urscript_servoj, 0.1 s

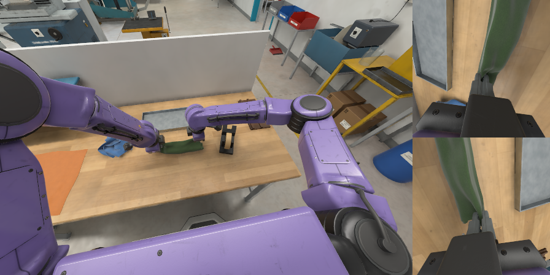R joints 93 25 75 99 -78 -87 12, 514 -39 58, 23 0 -97, 97 1 23, 8. L joints 142 -8 12 116 -61 -8 -12, 508 152 57, 38 0 -93, -93 -1 -38, 4. Torso joints 759. Base. Head -10 55. Camera 121 -12 624, 56 -10 -82, -17 -98 0
servoj([1.6207, 0.4355, 1.3141, 1.7254, -1.3589, -1.5107, 0.2089]) # right
rq_move(233) # right
servoj([2.4780, -0.1442, 0.2097, 2.0323, -1.0592, -0.1467, -0.2051]) # left
rq_move(243) # left
set_torso([0.759])
set_base([0.000, 0.000, 0.0000])
set_head([-0.1735, 0.9604])

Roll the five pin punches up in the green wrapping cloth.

servoj([1.5853, 0.3818, 1.3269, 1.5731, -1.1849, -1.5498, 0.0866]) # right
rq_move(235) # right
servoj([2.4816, -0.1463, 0.2089, 2.0350, -1.0597, -0.1435, -0.2039]) # left
rq_move(255) # left
set_base([0.000, 0.000, 0.0001])
